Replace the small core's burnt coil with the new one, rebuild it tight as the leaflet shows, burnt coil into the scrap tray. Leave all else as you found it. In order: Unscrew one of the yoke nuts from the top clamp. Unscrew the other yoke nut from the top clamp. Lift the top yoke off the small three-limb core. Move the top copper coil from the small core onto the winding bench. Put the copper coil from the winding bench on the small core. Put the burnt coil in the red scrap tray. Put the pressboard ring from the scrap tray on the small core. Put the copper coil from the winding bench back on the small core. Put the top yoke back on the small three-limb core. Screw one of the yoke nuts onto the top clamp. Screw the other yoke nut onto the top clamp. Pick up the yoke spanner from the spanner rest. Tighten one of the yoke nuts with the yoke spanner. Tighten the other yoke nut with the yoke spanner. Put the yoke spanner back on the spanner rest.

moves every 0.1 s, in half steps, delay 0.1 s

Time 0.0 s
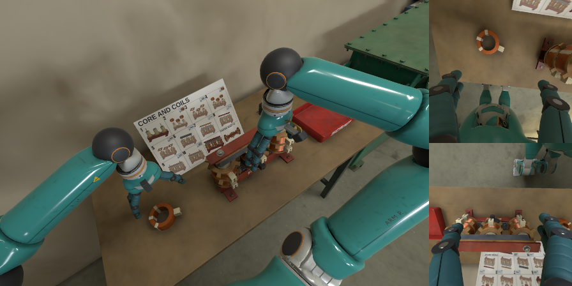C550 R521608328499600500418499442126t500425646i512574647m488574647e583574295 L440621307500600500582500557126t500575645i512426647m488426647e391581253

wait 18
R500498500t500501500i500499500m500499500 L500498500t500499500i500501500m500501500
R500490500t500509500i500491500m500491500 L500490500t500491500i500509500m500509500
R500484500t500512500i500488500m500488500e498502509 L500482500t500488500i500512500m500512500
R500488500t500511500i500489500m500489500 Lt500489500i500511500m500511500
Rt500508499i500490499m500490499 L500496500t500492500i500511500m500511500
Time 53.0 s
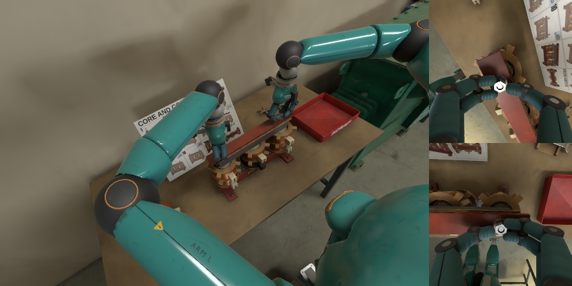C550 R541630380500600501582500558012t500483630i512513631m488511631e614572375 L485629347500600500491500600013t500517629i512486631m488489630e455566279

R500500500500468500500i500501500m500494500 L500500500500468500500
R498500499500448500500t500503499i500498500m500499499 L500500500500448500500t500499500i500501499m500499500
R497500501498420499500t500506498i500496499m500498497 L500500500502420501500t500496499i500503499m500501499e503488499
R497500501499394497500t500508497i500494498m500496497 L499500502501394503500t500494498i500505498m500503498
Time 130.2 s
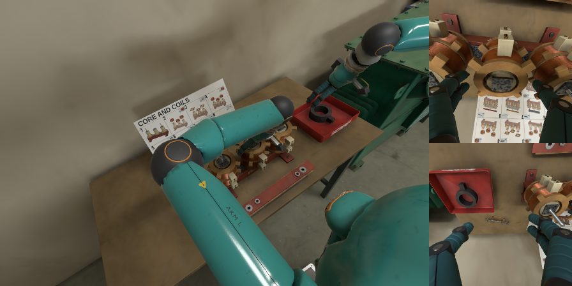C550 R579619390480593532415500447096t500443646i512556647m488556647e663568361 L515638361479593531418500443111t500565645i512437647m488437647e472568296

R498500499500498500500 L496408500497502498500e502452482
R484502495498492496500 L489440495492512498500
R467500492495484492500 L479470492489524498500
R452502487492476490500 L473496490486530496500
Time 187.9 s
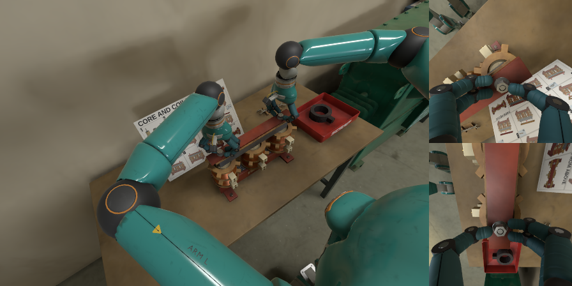C550 R540630380500600500442500582023t500479630i512519631m488519631e614577376 L485629346500600500401500517022t500520629i512480631m488481631e454569278

R501504498499388497500 L501504498502388501500e501490498
R500500500499388497500 L500502500502388501500
R500498500498390499500 L500498500502388501500
R500500500498390499500e500500500 L500498500502388501500e504486500
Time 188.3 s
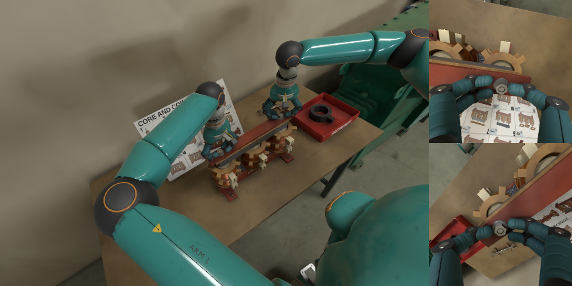C550 R541630380500600500400500503022t500479630i512519631m488519631e614578376 L485629346500600501427501431022t500520629i512480631m488481631e455567278

R500502500499388497500 L500500500501390503500
R500500500501388498500 L500500500502390501500
R500502500498388499500 L500502500502388501500e504486500
R499500502498388499500 L500500500502388501500
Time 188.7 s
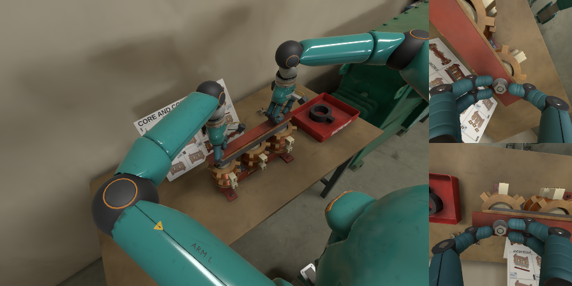C550 R541630380500600499423500436022t500479630i512519631m488519631e614579376 L485629346499600500490500400022t500520629i512480631m488481631e455565278

R500500500499388497500 L500498500502388501500
R500500500501390498500e498498499 L500500500502388501500e506486501
R498500499498390499500 L498500499502388501500
R500498500498388499500 L500498500502390501500
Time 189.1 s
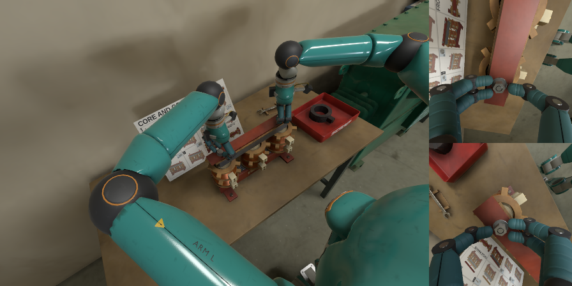C550 R541630380501600500504500400022t500479630i512519631m488519631e613580376 L485629346500600500574500433022t500520629i512480631m488481631e456561278

R501502498499388497500 L500502500502390501500e508484502
R500500500501388498500 L500500500501388503500
R500500500500396500500 L500498500501396503500
R500500500498434499500 L500500500500434500500
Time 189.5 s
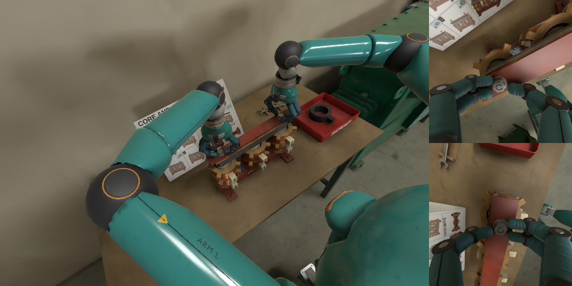C550 R540630380501600500576500436022t500479630i512519631m488519631e613581376 L485629346499600500600501508022t500520629i512480631m488481631e458558278

hold
R500500500500496500500 L498500499500496500500
R500500500 L500500500
L500500500
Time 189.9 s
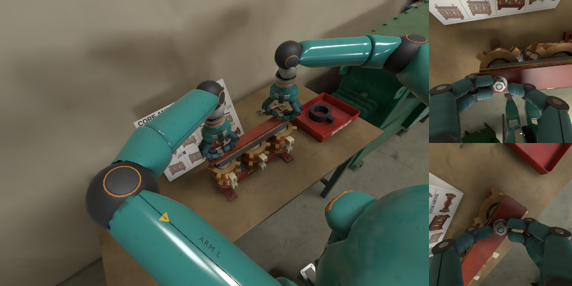C550 R541630380501600500592499461022t500479630i512519631m488519631e613581376 L485629346500600499593500537022t500520629i512480631m488481631e458557278

Rt500505500i500496500m500495500 Lt500495500i500505500m500504500
R500500500500502500500i500495500 L500500500500502500500t500494500m500505500
R500500500500504500500t500505500i500495500m500495500 L500500500500504500500i500506500m500505500
R500500500500506500500t500504500i500495500m500495500 L500500500500506500500t500497500i500506500m500505500
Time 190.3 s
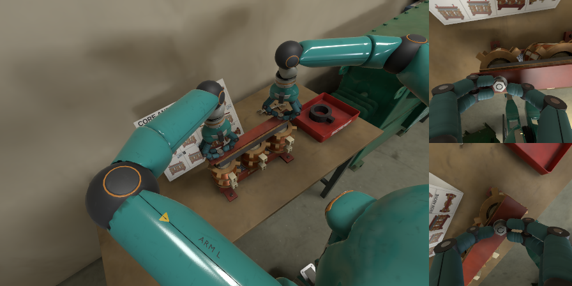C550 R541630380501600500592499460016t500483630i512516631m488516631e613581376 L485629346500600500593500536016t500517629i512483631m488484631e458557278

R500500500500506500500t500498500i500495500m500495500 L500500500500506500500t500502500i500506500m500505500
R500500500500506500500i500495500m500495500 L500500500500506500500i500500499m500505500
R500500500500508500500i500501500m500494500 L500502500500508500500t500500499i500502498m500501499
R500500500500512500500t500501499i500499499m500499499 L502502501500512500500t500496498i500503498m500501498
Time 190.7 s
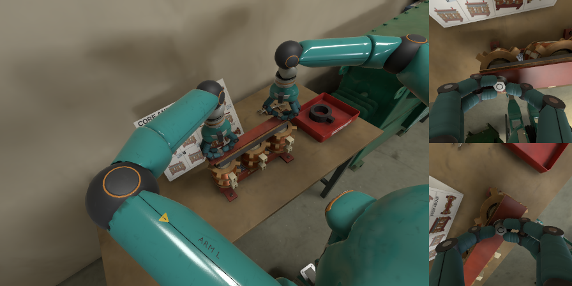C550 R541630380501600500590499456011t500483630i512512631m488511631e613581376 L485629346500600500595500533012t500517630i512487632m488488631e458558278

R499500502502516501500t500504498i500497498m500498498 L502500501500516500500t500494497i500506497m500504497e502496501
R499500502502532501500t500506497i500495498m500497497e502492501 L502500501500532500500t500496498i500505498m500503498
R500500500500552500500t500505498 L502500501501552498500
R500500500499580502500m500496497 L502500501499582497500t500496498i500506497m500504498
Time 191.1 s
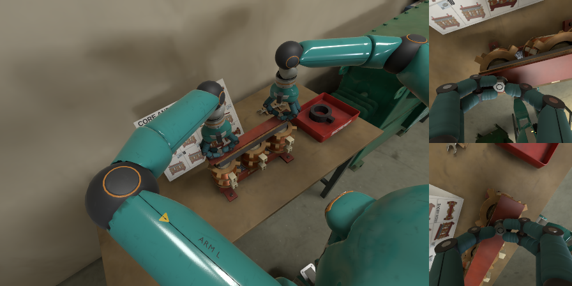C550 R541630380501600500583500444010t500484629i512512631m488510631e613581376 L485629346499600500598501519010t500515629i512487631m488488630e458558278

R499500502501606503500m500496498 L502500501498606499500i500507497e496512500
R500500500502618501500i500495498m500495498 L502500501498618499500
R500500500502620501500t500505498i500494497e498492499 L503500502498622499500
R500502500501622503500t500506498m500494497 L503500502498622496500i500507496
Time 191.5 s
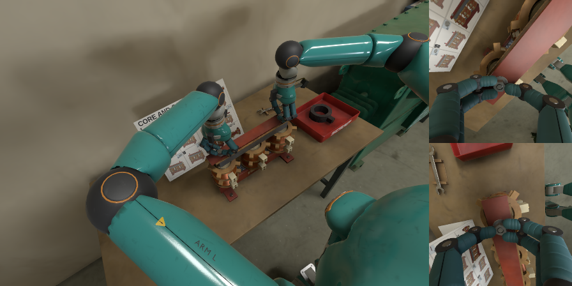C550 R541630380500600500526500403009t500485629i512512631m488510631e613580376 L484629346499600500587501450010t500515629i512487631m488488630e457560278

R500500500501622503500t500506497i500494497 L503500502498622496500e498512503
R500500500499620502500 L503500502498622499500
R500502500501620503500e500492500 L506500501498622499500t500495498
R500502500502622501500 L506500501498622499500
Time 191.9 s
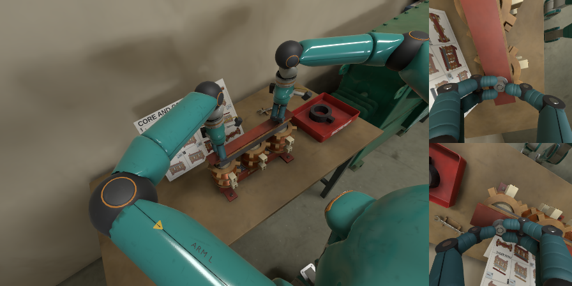C550 R540630380500600499441499419009t500484629i512511631m488509631e614579376 L484629346500600500516501401010t500515629i512487631m488489630e456563278

R502500501502622501500 L504502500498622496500e498512503
R500500500501620503500 L504502500498624496500
R500500500501620503500e503492499 L504500500498624499500
R501500498501620503500 L504500500498622499500
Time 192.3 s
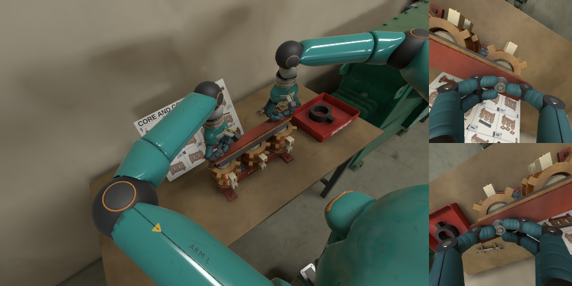C550 R540630380500600500400500495009t500484629i512511631m488509631e614578376 L484629347501600500433501426010t500515629i512488630m488489630e455566278

R501500498501622503500 L504502500498622499500e501510503
R501500498499622502500 L505502499498622499500
R500500500499620502500 L506502499498622499500
R498502499502620501500e497492501 L504502500497622498500
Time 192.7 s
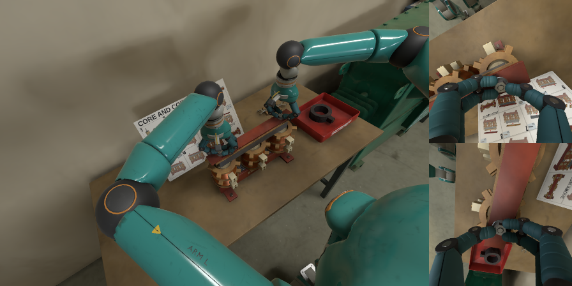C550 R541630381499600500434499575009t500485629i512511631m488509631e615576375 L484629347500600500400500506010t500516630i512488630m488490630e454569278

R498502499502622501500 L504502500497622498500t500494496m500501499e500508504
R498500499501622503500 L504502500499622497500
R498500499501620503500 L504500500499622497500
R498500499502620501500e497490498 L504500500498622499500e501508503
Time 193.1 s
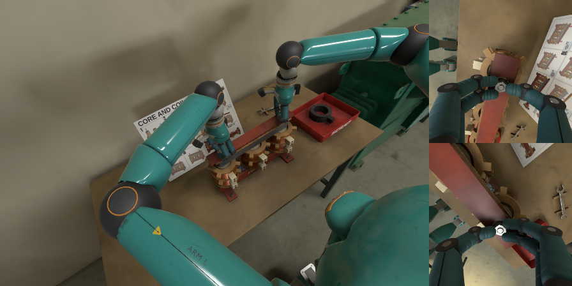C550 R541630380500600500517500599009t500485629i512511631m488509631e614575375 L484629346500600500442500581010t500516629i512488630m488490629e454571279

R498500499502612501500 L504502500498614499500
R498500499501572503500 L504500500498574499500t500493497m500502500
hold
R497500501500504500500
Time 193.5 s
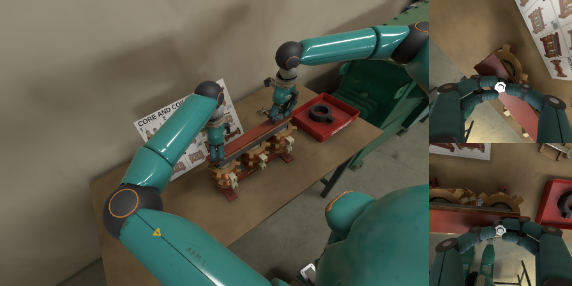C550 R541630380500600501579500561009t500485629i512511631m488509631e614574375 L484629346500600499512501599010t500515629i512487630m488490629e454573279

hold
hold
R499500502500492500500t500504498i500495497m500496498 L504502500500494500500t500495497i500506497
R500500500500484500500t500501499i500498499m500499499 L505502499500486500500t500498499i500502499m500501500
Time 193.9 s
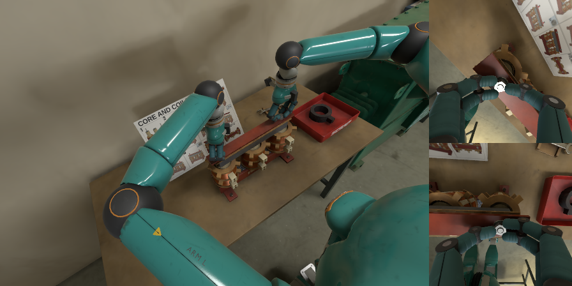C550 R541630380500600500581499559009t500485629i512511631m488509631e614574375 L484629347500600499515501599009t500515629i512487631m488490630e454573279

R499500502500464500500t500499500i500501500m500501500 L505502499500466500500t500501500i500499500m500499500
R499500502500440500500t500498500i500502500m500502500 L503502499502442501500t500502500i500498500m500497500e501492498
R500500500500416500500t500496500i500504500m500504500 L503502499502416501500t500504500i500496500m500496500
R500500500498398499500t500495500i500505500m500505500 L501500498502398501500t500505500i500495500m500495500
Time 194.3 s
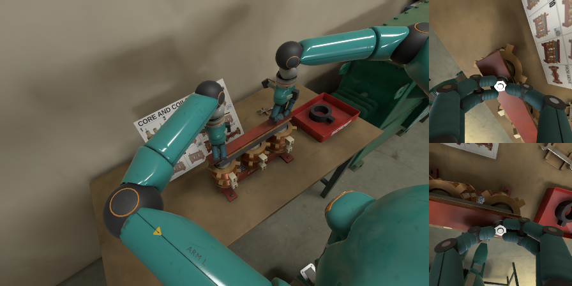C550 R541630380500600501568500573010t500484629i512512631m488510631e614574375 L485629347500600499497501600011t500516629i512487631m488490630e454573279

R499502502499390497500t500495500i500506500m500510500e499504502 L498502499502390501500t500505500m500493500e501490498
R497502501499388497500t500499500m500508499 L497500501502388501500i500497500
R500500500499388497500m500504499 L500500500502388501500t500501501
R501500498498390499500m500501500 L500500500502388501500t500499501e503488499
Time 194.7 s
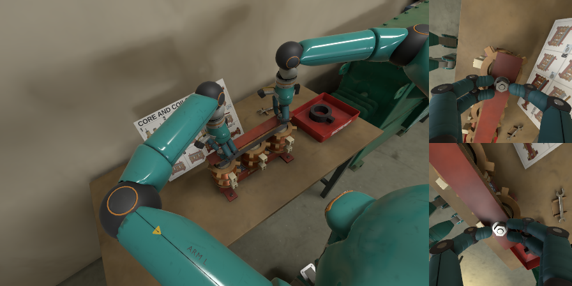C550 R540630380500600500490500599023t500479629i512518631m488518631e614576375 L485629347500600500423500563022t500522629i512482631m488483630e454571279

R500500500498390499500 L500500500501388503500t500498500
R500500500499388497500 L500498500502388501500
R500502500499388497500e500502500 L498502499502390501500e501490498
R500500500498388499500 L498500499502390501500
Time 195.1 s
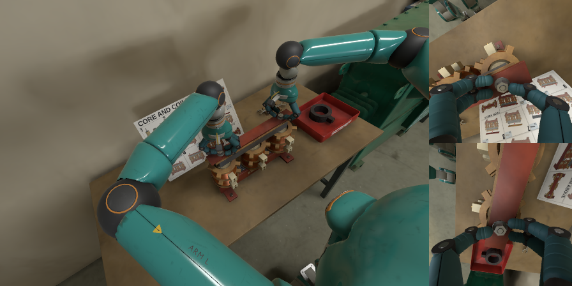C550 R541630380500600500420500560023t500480629i512519631m488520631e614577376 L485629346500600500401500486023t500521630i512481631m488481630e454569278

R500498500498388499500 L500498500502388501500
R500500500498390499500 L502500501502388501500e503488499
R500500500501390498500 L500500500502388501500
R500500500501388498500 L500500500502388501500e504484500
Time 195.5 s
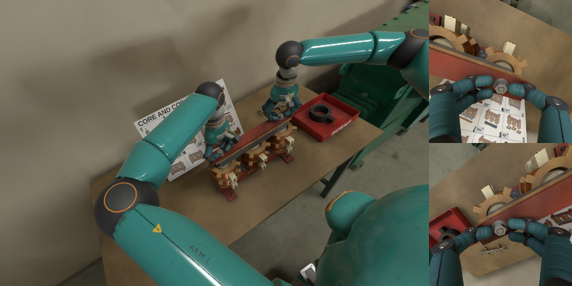C550 R540630380500600499401499483023t500480629i512519631m488520631e614578376 L485629346500600501443501418022t500520629i512481631m488481630e455566278

R500500500499388497500 L500500500502390501500
R500500500498388499500e498500499 L500500500502390501500
R500500500498388499500 L500500500502388501500
R500500500499388497500 L500498500502388501500
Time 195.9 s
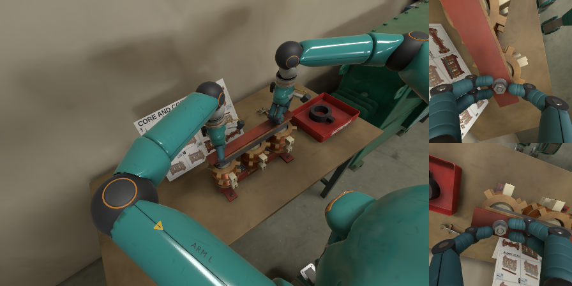C550 R541630380500600499446499416023t500480629i512519631m488520631e614579376 L485629346500600501521501402022t500520629i512481631m488481630e456564278

R500504500499390497500 L500502500500388500500e506484501
R500500500498390499500 L500500500501388503500
R500498500498388499500 L500500500501390503500
R500498500501388498500e500498500 L500500500502390501500
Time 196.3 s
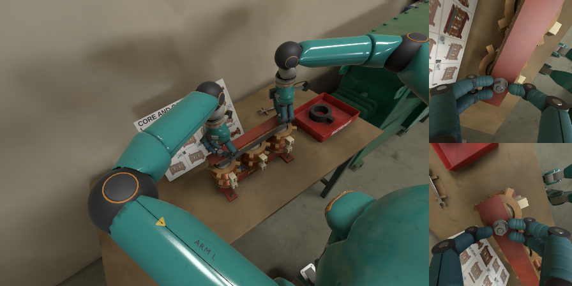C550 R540630380501600499514499401023t500480629i512519631m488520631e613581376 L485629346500600500580500441022t500520629i512481631m488481630e457560278

R500502500501388498500 L498500499502388501500
R500500500498396499500 L500498500502396501500e507482500
R500500500498434499500 L500500500502434501500
R500500500500476500500
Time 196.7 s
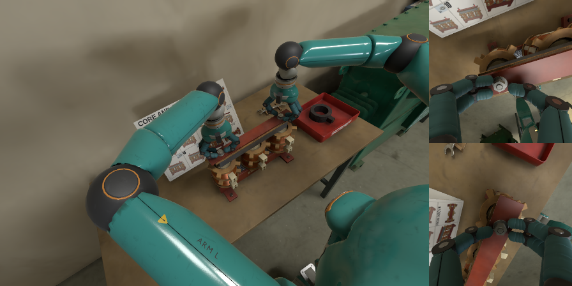C550 R541630380501600500582500443023t500480629i512519631m488520631e613581376 L485629346500600500598500518022t500520629i512481631m488481630e458558278

L500502500500496500500
L500500500
Rt500504501i500495500m500495500 Lt500496500i500504500m500504500
R500500500500502500500t500505501 L500500500500502500500t500495500i500505500
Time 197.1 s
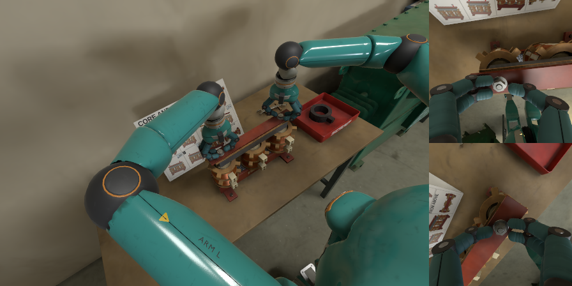C550 R541630380501600500592499460023t500480629i512519631m488520631e613581376 L485629346500600500593500537022t500520629i512481631m488481630e458557278

R500500500500504500500t500505500i500494499m500495499 L500500500500504500500i500505500m500504500
R500500500500506500500t500504500i500494500m500495500 L500500500500506500500t500497500i500505500m500504500
R500500500500506500500t500498500i500495500m500495500 L500500500500506500500t500497500i500500499m500504500
R502500501500506500500i500500499m500495500 L500500500500506500500t500497500m500504500
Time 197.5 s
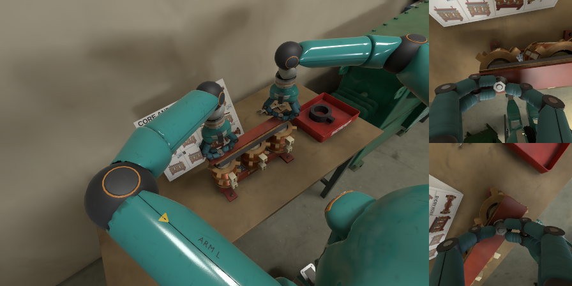C550 R540630380501600500591499458013t500484630i512514631m488514630e613581376 L485629346500600500594500534013t500515629i512485631m488485630e458557278

R500500500500508500500t500498499i500500499m500495500 L500500500500508500500t500502500i500499499m500504500
R500500500500512500500i500501499m500495500 L500500500500512500500m500504501
R499500502500516500500t500502499i500499500m500499500 L500500500500516500500t500500499i500501500m500499500
R499500502502530501500t500504498i500497499m500498498 L500500500498532499500t500496498i500502499m500501499
